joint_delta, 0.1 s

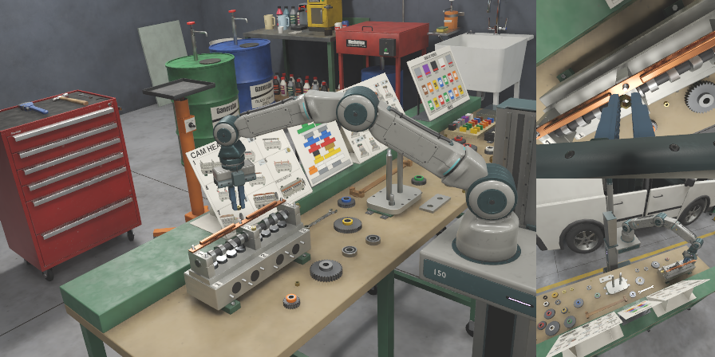R joints 63 51 2 55 -1 75 -127, 370 -588 229, -1 0 -100, -91 42 1, 12. Torso joints 569. Base. Camera 1279 484 906, -64 -66 -40, -69 72 -9

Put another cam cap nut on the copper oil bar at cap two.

R499511500519499471502488 B500500500
